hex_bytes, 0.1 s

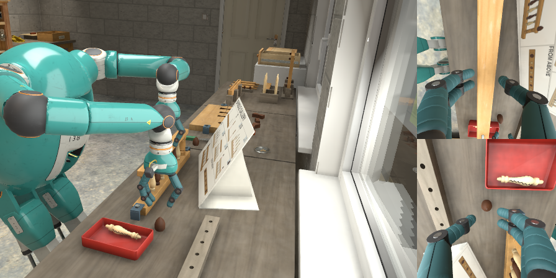R -104 500 853, 0 100 0, -97 0 23, 37, tips 0 -28 145, 12 27 146, -12 27 146. L -120 443 1156, 1 100 0, 97 -1 -23, 42, tips 0 30 145, 12 -29 146, -12 -29 146. Base. Camera 594, 2 35 94, 100 -6 0

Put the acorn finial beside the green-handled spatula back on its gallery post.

800800800800800800B3280080080080080080080080080089E80374B800800800A8E800800800800800800800800800800800800
